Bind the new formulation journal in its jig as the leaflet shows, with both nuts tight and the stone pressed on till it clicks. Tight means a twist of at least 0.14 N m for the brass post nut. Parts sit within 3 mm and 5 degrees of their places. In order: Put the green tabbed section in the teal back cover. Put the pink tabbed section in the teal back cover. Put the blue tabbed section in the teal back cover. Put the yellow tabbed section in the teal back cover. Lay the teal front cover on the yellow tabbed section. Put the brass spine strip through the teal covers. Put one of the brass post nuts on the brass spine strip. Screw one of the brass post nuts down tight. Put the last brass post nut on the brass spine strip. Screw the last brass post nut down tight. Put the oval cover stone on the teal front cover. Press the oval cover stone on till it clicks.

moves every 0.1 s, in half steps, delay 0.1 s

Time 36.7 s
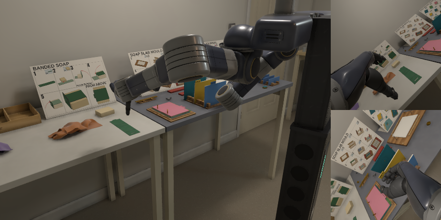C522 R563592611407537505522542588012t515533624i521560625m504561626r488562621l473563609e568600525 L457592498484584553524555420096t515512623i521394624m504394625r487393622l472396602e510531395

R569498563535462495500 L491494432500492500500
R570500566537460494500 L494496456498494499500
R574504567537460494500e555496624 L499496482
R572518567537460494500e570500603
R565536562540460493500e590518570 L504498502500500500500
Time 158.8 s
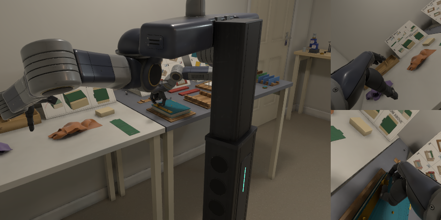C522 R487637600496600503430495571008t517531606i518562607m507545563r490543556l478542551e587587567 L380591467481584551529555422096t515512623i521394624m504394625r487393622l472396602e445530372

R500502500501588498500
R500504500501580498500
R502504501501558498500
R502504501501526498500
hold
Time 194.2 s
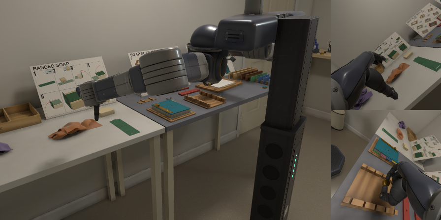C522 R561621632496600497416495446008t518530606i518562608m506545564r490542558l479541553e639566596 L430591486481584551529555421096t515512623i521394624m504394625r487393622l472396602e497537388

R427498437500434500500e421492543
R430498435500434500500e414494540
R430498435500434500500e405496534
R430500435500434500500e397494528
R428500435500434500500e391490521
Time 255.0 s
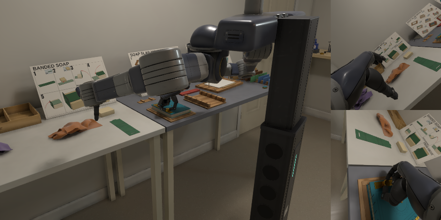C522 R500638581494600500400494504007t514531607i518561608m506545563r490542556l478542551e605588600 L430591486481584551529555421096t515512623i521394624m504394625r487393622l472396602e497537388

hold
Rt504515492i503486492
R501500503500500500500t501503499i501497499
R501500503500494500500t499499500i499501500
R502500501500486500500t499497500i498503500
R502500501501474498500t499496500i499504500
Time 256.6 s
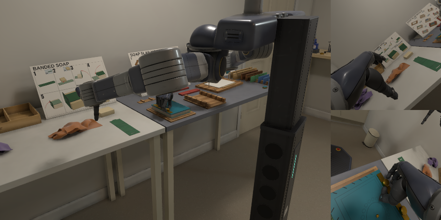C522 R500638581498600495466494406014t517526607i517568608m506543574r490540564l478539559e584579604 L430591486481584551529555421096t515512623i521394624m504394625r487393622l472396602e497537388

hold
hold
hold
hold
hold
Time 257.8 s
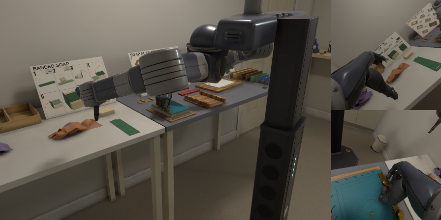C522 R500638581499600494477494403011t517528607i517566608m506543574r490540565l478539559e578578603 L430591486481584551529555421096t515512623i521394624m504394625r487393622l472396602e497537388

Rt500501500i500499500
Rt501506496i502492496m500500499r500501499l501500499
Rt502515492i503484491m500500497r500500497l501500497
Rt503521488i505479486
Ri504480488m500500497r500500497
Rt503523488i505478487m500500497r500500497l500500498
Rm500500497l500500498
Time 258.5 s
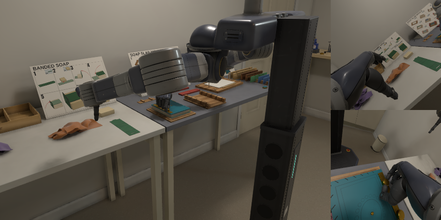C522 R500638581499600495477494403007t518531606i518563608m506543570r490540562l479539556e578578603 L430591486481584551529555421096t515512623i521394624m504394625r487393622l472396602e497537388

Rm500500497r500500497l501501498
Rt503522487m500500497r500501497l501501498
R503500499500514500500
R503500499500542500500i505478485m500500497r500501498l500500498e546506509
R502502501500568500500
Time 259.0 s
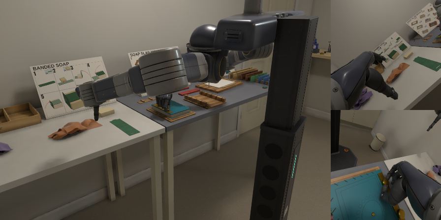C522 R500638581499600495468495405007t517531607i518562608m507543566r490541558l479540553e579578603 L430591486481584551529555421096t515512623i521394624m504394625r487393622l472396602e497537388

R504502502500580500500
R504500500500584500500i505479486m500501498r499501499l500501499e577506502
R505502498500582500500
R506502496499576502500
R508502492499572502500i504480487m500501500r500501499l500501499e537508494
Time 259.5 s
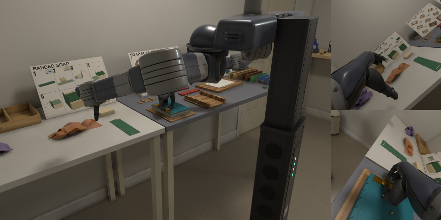C522 R499638582496600498412495452006t513532606i518561607m507544563r490542557l479541552e598579605 L430591486481584551529555421096t515512623i521394624m504394625r487393622l472396602e497537388

R507502490500568500500e523534482
R505500487500562500500e514552471
R505500487499548502500e506546474
Rt510520487r500501500e500524485
hold
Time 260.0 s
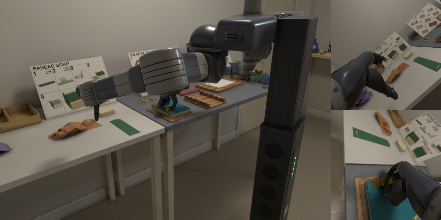C522 R500638583494600500400494505003t510534606i519560607m506545563r490542556l478542551e605587601 L430591486481584551529555421096t515512623i521394624m504394625r487393622l472396602e498537388

R504500486500500500500
Rt512519487
hold
Rt507510494i501489494
Rt499500500i500499500
R502500486501494498500t499498500i500501500
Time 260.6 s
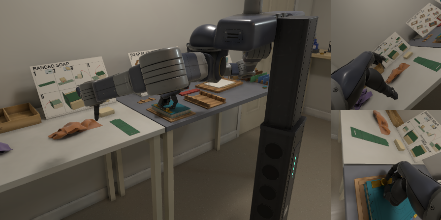C522 R500638583494600500400494506003t511535606i518560607m506545563r490543556l478542551e606587600 L430591486481584551529555421096t515512623i521394624m504394625r487393622l472396602e498537388

R502500486501488498500t500496500i501503500
R501500492500480500500t501495500i500504500
R502500496500466500500t504493501i500506500m500499503r500499502l500499501
R501502498501452498500t507493501i499506500m500499507r500500504l501497503
R500502500500442500500t509494500i499503500m500498507r500499504l500499504
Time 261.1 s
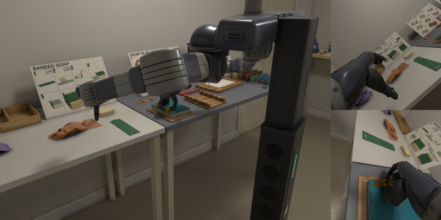C522 R500638581495600499401495484012t511528606i519566608m507545564r490542557l478541551e605583603 L430591485481584551529555421096t515512623i521394624m504394625r487393622l472396602e497537388

R499500502500434500500t505499500m500499507r500498506l500499503
R500496500500428500500m500500505r500498505l500501504
R501496498499422502500t500502500r500499504l501499505
R502498496499416502500
R502498496500416500500r500500502
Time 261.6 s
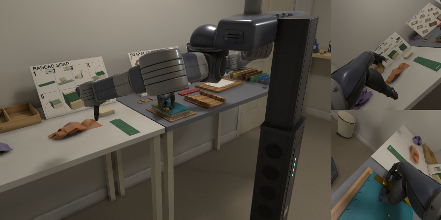C522 R500638581496600496433495426015t517525607i518568608m506544574r490540564l479540558e595579605 L430591486481584551529555421096t515512623i521394624m504394625r487393622l472396602e497537388

R501498498500422500500e415482495
R501498498500444500500
R503498499500474500500
hold
hold
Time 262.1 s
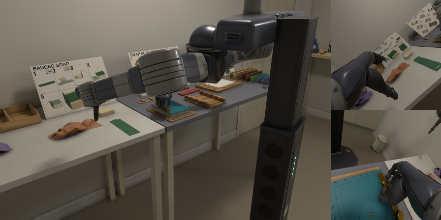C522 R499638580499600495477495403015t517526606i518568608m506544574r490540566l479539559e578577604 L430591486481584551529555421096t515512623i521394624m504394625r487393622l472396602e497537388

hold
Rt500505500i500495500
hold
Ri500495500
Rt500498500i500495500
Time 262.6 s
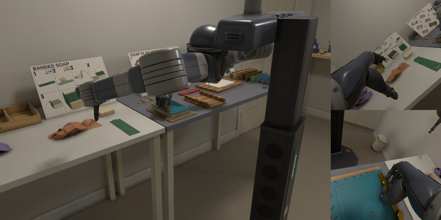C522 R500638580499600495477495403010t517529607i518564608m507544574r490540566l479539559e578577604 L430591486481584551529555421096t515512623i521394624m504394625r487393622l472396602e497537388

R503500499t501501498i501496498
Rt501511495i502489494m500500498r500500498l500500498
Rt503521490i504483489m500500497r500500497
Rt502522489i504481488m500500497l501500497
Rt503523488i505479487m500500497r500500497
Rm500500497r500500497l501501497
Rm500500497
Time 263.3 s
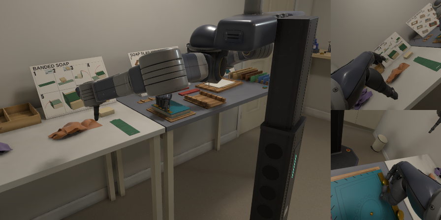C522 R500638580499600495477495403008t517530606i518562607m507544570r490540563l479539557e578577604 L430591486481584551529555421096t515512623i521394624m504394625r487393622l472396602e497537388

Rt503523487i505478486m500500497r500500497l500500498
R503502499500516500500m500500497l500500498
R503502499500544500500m500500497r500501497l500500498e547510507
R504502502499566502500
R504502500499580502500m500501498l500501498e580512506
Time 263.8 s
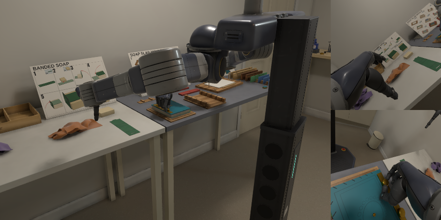C522 R500638581498600496462495408007t516531607i518562608m507544566r491540559l479540553e583578604 L430591486481584551529555421096t515512623i521394624m504394625r487393622l472396602e497537388

R505504498500584500500m500501498r499501498
R505504498500582500500
R508504497498578499500
R509504495497572501500r500502499l500501499e537506494
R508504491499568502500e528536479
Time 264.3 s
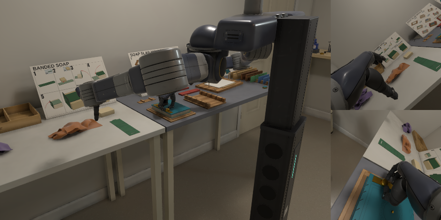C522 R499638582496600499409496458005t512532606i518560607m507545563r490542556l478541551e600578606 L430591486481584551529555421096t515512623i521394624m504394625r487393622l472396602e497537388

R508502486499564502500e517554470
R506500485499548502500
Rt511519488i504481487
hold
R504500484498500499500
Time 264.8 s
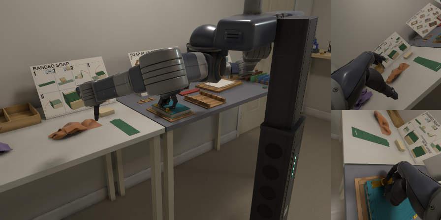C522 R500638583494600501400494504002t511535605i518560607m507545563r490543556l478542550e605587601 L430591486481584551529555421096t515512623i521394624m504394625r487393622l472396602e498537388

hold
hold
Rt506510495i501489494
R504502484t500499500i500499500
R504502486500492500500t500498500i500501500
R504502486500484500500t500496500i500503500
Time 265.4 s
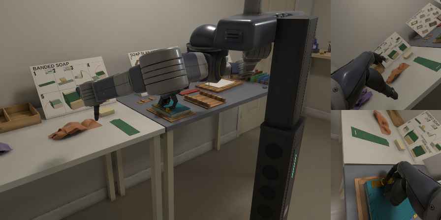C522 R500638583495600500400495504003t510535605i518560607m507545563r490543556l478542550e605587601 L430591486481584551529555421096t515512623i521394624m504394625r487393622l472396602e498537388

R502502490500472500500t501495500i500503499
R500500494500460500500t503493500i500505499m500499503r500499502l500499501
R501500498500448500500t506493501i500505500m500500506r500496504l501498505
R500500500500438500500t507495501i499504500m500500506r500499505l500498504
R499498502499430502500t504499501m500500506r500499503l501498504
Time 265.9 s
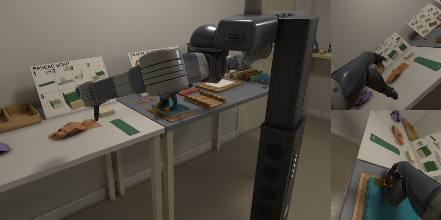C522 R500638581496600499405496468015t514526606i518568607m507544567r490541558l478540553e603579605 L430591485481584551529555421096t515512623i521394624m504394625r487393622l472396602e497537388

R500496500499426502500t502501500m500499505r500500506l500499504
R502498496499420502500i500499501m500499504
R502498496500416500500m500500503r500499505l500501503
R502498496500420500500r500500502l501500502e415486496
R501498498500432500500
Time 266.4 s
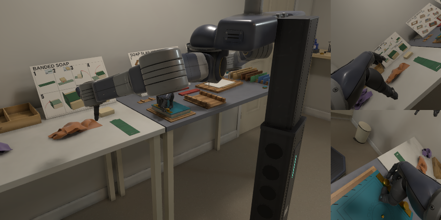C522 R500638581497600496452495412015t517526606i517568608m507544574r490540566l478539558e589579605 L430591486481584551529555421096t515512623i521394624m504394625r487393622l472396602e497537388

R501498498500460500500
R503498499500486500500
hold
hold
Rt501504500i501495499
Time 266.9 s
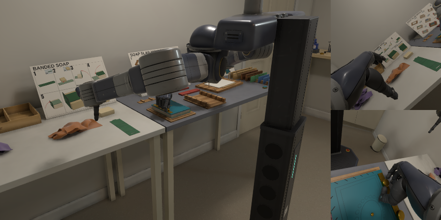C522 R500638580499600495476495403015t517526606i517568608m507544574r490540566l479539559e578577604 L430591486481584551529555421096t515512623i521394624m504394625r487393622l472396602e498537388

hold
Rt501504500i501495500
Rt500499500i500495500
Rt500502498i500496498
Rt501512494i502489493m500500497r500500497l500501498
Rt502521490i504482488l500500497
Rt502522489i504481488m500500497r500500497
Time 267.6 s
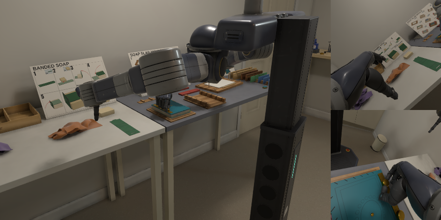C522 R500638580499600495476495403009t518529606i518562607m507544574r490540566l479539559e578577604 L430591486481584551529555421096t515512623i521394624m504394625r487393622l472396602e497537388

Rt503523488i505479487m500500497r500500497l501500498
Ri505478486m500500497r500500497l501501498
Rm500500497r500500497l501501498
Rm500500497r500500497l500500498
R503502499500504500500m500500497l500500498
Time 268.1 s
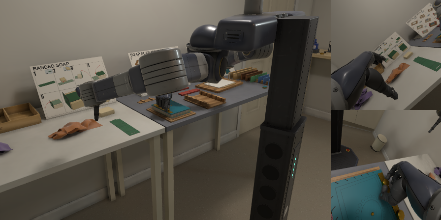C522 R500638580499600495476495403008t518530606i518562608m507544568r490540561l479540555e578577604 L430591486481584551529555421096t515512623i521394624m504394625r487393622l472396602e497537388

R502502501500528500500m500500497r500501497l500500498
R502502501500556500500e560512508
R504502502499574502500m500500497l500501498
R504502500499584502500e581508504
R504502500499584502500m500501498r499501499
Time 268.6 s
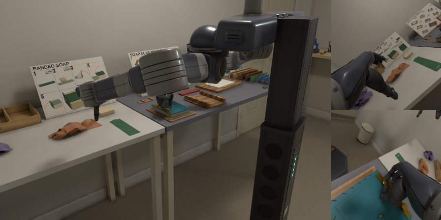C522 R500638581497600496443495418007t515531606i518561608m507544564r491541557l479540552e589579605 L430591486481584551529555421096t515512623i521394624m504394625r487393622l472396602e497537388

R504504500500578500500
R504504500498574499500
R504504500497570501500t509522487r500501499l500501500e531518489
R504504500499566502500e525546476
R502504501500560500500
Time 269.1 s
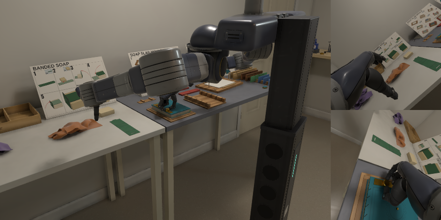C522 R500638581495600499403495475007t511531607i518562608m507545562r490542556l478541551e603579605 L430591486481584551529555421096t515512623i521394624m504394625r487393622l472396602e497537388

R502502501500538500500
Rt511523486r500501500
hold
hold
R502504501500518500500t513523486
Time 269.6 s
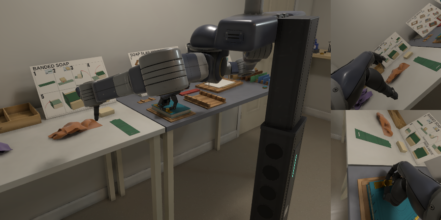C522 R500638581495600500400495502007t510531607i518562608m507545562r490543556l478542551e605585601 L430591486481584551529555421096t515512623i521394624m504394625r487393622l472396602e497537388

R504504502500532500500
R504504502500538500500
R504504502500536500500
R504504502500524500500t514523485i504479486
hold
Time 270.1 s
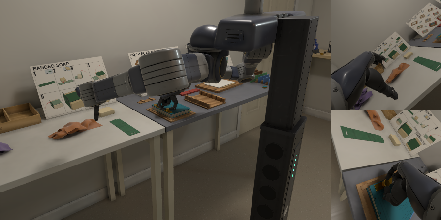C522 R500638581495600501403495525007t510531607i518562608m507545562r490543556l478542551e604593597 L430591486481584551529555421096t515512623i521394624m504394625r487393622l472396602e497537388

hold
hold
R504504502500522500500
R504504502500538500500t515524484e482530477
R504504502500544500500
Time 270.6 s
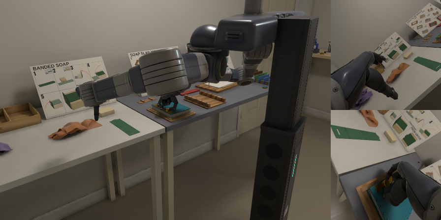C522 R500638581495600502407494536007t510531607i519562608m507545562r490543556l478542551e603595595 L430591486481584551529555421096t515512623i521394624m504394625r487393622l472396602e497537388

R504504502500542500500
R505504504500528500500
Rt500517491i504479487
R514500502t495503502i503482488
Rt495501505i504483489
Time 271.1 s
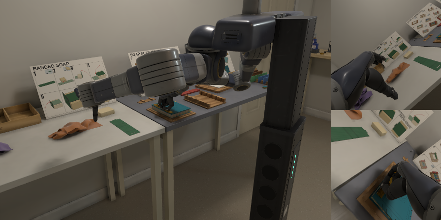C522 R498638581495600503418494556000t526552594i519555605m507545562r490543556l478542551e598601590 L429592486481584551529555421096t515512623i521394624m504394625r487393622l472396602e497537388

Rt497500502
Rt496494506i502489492m500499503r500499502l500499501
Rt495483509i500503498m500499506r500496504l500499502
Rt494473511i498513500m499499510r500498508l501498507
Rt495475510i498515500m499500509r500499507
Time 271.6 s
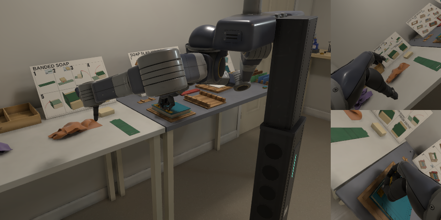C522 R499638580495600503418494557000t521548598i519558608m507544567r490541559l478541553e598601590 L430591486481584551529555421096t515512623i521394624m504394625r487393622l472396602e498536388

Rt496478508i498512500r500500505
Rt497482506i499504500l500499502
Rt498486504r500500502
Rt500497501i500499500r500500501l500500501
Rt501501500
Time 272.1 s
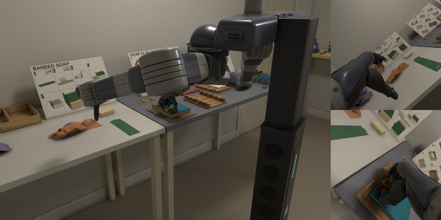C522 R500638581495600503418494557022t516520606i517571608m506544574r490540566l479539559e599601590 L430591486481584551529555421096t515512623i521394624m504394625r487393622l472396602e497537388

Rt501503500
hold
Rt501502500
R502500501500502500500
hold
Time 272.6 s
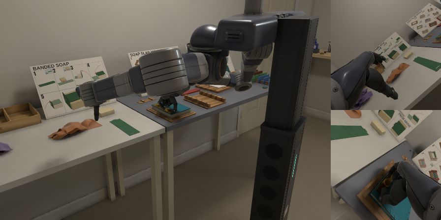C522 R501638581495600503418494557019t517523606i517571608m506544574r490540566l479539559e599601590 L430591486481584551529555421096t515512623i521394624m504394625r487393622l472396602e497537388

hold
hold
R502488501
R502470501t500500501
R503450499e485480520
R503434499e480472526
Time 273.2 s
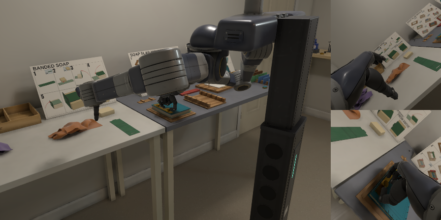C522 R500635581496600503418494558018t517524606i517571608m506544574r490540566l479539559e598601591 L430591486481584551529555421096t515512623i521394624m504394625r487393622l472396602e497537388

R502432501
R502442501t500500499
R503462499
R503482499
hold
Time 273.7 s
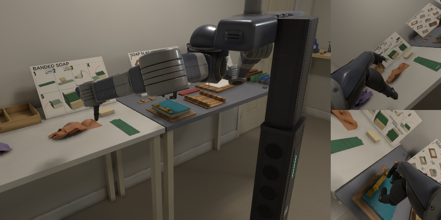C522 R500620581495600503419494558018t517524606i517571608m506544574r490540566l479539559e593595596 L430591486481584551529555421096t515512623i521394624m504394625r487393622l472396602e497537388

hold
hold
B500498500
B499493500
B499486500
B499478500
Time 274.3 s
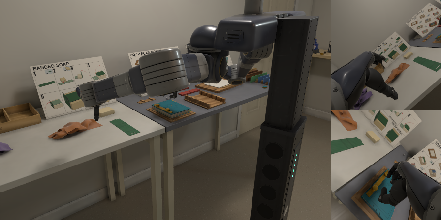C522 R501619581496600503419495558018t517524606i517571608m506544574r490540566l479539559e594595597 L431591486481584551529555422096t515512623i521394624m504394625r487393622l472396602e498537389

B498471500
B497464500
B497458500
B497452500
B497447500
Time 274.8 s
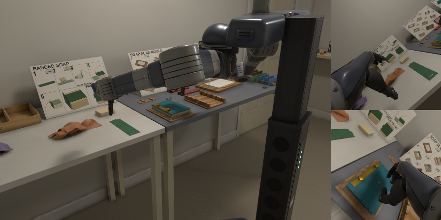C522 R513619595496600503419494558018t517524606i517571608m506544574r490540566l479539559e606595609 L443591499481584551529555421096t515512623i521394624m504394625r487393622l472396602e510536402

B496442500
B496438500
B496435500
B495433500
B495431500
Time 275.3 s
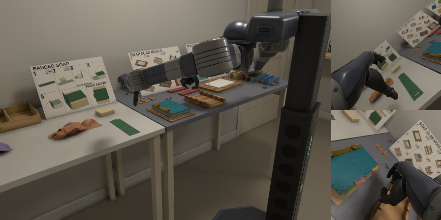C522 R535619619496600503419494558018t517524606i517571608m506544574r490540566l479539559e627595634 L465591524481584551529555421096t515512623i521394624m504394625r487393622l472396602e532537426

B495430500
B495430500
B495431500
B496432500
B496435500
